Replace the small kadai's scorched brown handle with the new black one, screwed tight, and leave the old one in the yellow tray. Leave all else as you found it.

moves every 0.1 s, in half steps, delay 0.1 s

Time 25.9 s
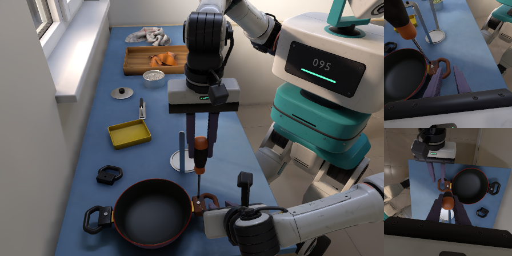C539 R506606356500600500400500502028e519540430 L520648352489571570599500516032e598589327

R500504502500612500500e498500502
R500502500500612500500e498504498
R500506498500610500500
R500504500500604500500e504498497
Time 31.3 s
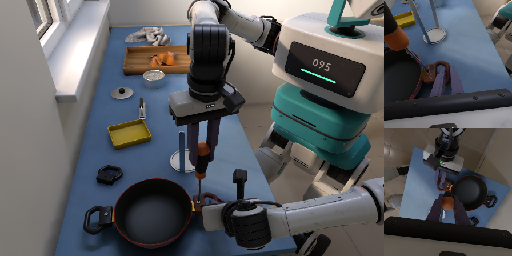C539 R507611356500600500411500454028e510551431 L519656361487571569598500518013e600592326

R500504498498386500500
R500504498500386498500
R500504498500386498500
R502504498498384500500e496504499
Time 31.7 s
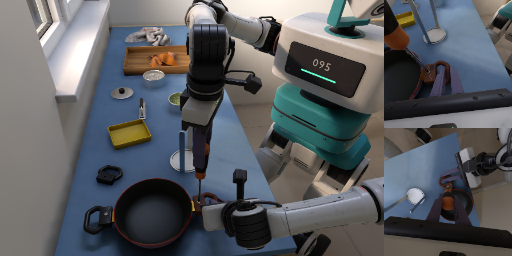C539 R507611356500600500478500402028e509554431 L519656361487571569598500518013e600592326

R502502498498388498500
R500500498500404498500
R500496498500428498500
R502492500498472500500
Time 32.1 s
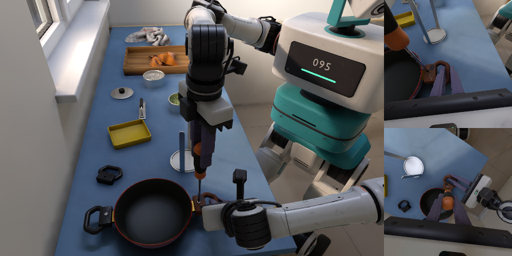C539 R507611356501600501555500417028e509556430 L519656361487571569598500518013e600592326

R502488500498518500500
R500490500500566500500
R498496500500600498500
R500500500500614500500
